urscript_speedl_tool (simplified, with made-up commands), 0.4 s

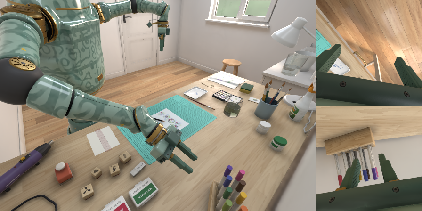R 105 408 271, 77 51 -38, 45 -2 89, 38. L 29 256 1041, 0 100 0, 11 0 99, 110. Camera 515, 1 58 82, 100 -1 0

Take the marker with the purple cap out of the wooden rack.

right: speedl(in_tool([-0.052, -0.005, 0.077, -0.06, -0.22, -0.09]), a=5)
right: rq_move(166)
left: speedl(in_tool([0.000, 0.000, 0.000, 0.00, 0.00, 0.00]), a=5)
left: rq_move(0)
